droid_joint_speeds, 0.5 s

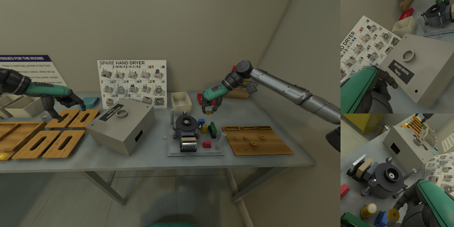R joints 84 47 -72 73 113 -79 -67, 559 -201 123, 0 0 -100, 1 100 0, 11, tips 15 27 124, 16 61 125, 6 45 63, -10 43 56, -22 41 51. L joints 81 85 -65 102 108 -66 -30, 484 361 193, 0 0 -100, -72 70 0, 39, tips 15 -9 124, 15 -84 126, 7 -43 74, -10 -40 66, -22 -39 60. Torso joints 241. Base. Camera 145 -3 481, 75 -3 -66, -3 -100 0

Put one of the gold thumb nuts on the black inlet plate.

[0.10, -0.48, -0.06, -0.25, -0.11, 0.10, 0.21, 1.00, 0.000, 0.000, 0.000, 0.000, 0.000, 0.000, 0.000, 0.000, 0.000, 0.000, 0.000, 0.000, 0.000, 0.000, 0.000, 0.00, 0.00, 0.00, 0.01, 0.00, 0.00, 0.01, 0.59, 0.000, 0.000, 0.000, 0.000, 0.000, 0.000, 0.000, 0.000, 0.000, 0.000, 0.000, 0.000, 0.000, 0.000, 0.000, 0.000, 0.000, 0.000, 0.000]
